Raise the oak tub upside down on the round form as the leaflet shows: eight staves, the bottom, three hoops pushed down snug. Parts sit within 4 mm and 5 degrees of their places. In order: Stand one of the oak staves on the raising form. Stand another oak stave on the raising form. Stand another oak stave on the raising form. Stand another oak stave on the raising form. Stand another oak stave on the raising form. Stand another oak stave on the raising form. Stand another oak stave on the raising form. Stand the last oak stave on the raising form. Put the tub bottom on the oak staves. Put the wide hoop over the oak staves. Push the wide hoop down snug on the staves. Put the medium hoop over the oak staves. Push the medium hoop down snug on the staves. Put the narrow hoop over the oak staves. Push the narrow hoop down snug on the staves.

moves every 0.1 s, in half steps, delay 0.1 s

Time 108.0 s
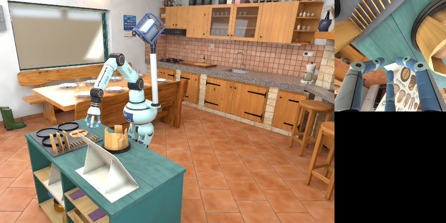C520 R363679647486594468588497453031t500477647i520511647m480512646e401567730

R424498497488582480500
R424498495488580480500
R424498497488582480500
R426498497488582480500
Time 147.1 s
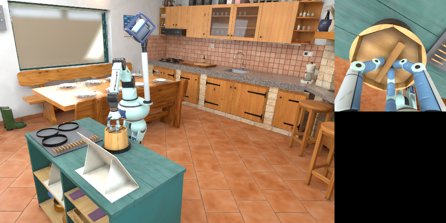C520 R407689662502600496434505575018t500477647i511509643m489509643e406577735

R500498500t500496500i508504502m492504502
R500490500i510505503m489505503
R498478500i510504503m489504503
R490464500498496502500i507502502
R470458502494490504500t500492500i510505501m490505501
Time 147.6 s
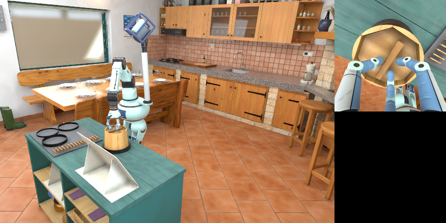C520 R406685661502600495433505574036t500473647i521513646m478513646e406574737

R442470503488480506500t500482500i517509501m483509501
R414482503484468510500t500484500i516509500
R394492503480460514500m489506500
R382498503478458516500
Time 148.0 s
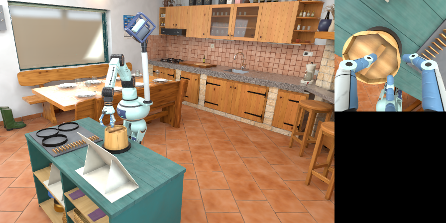C520 R388680662497599484418507557071t500456647i537522647m463521647e399568743

R380502503478458518500
R384504503480458520500
R382510503484458522500
R382518503492460524500
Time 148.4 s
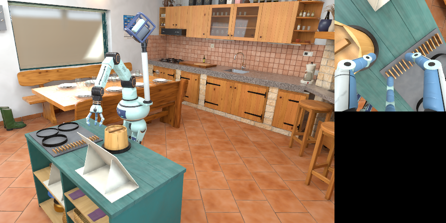C520 R362681662491594468404500527074t500455647i539523647m461523647e388567747

R384528501500460524500
R388534501504462522500
R388536501506462522500
R388536501508462522500
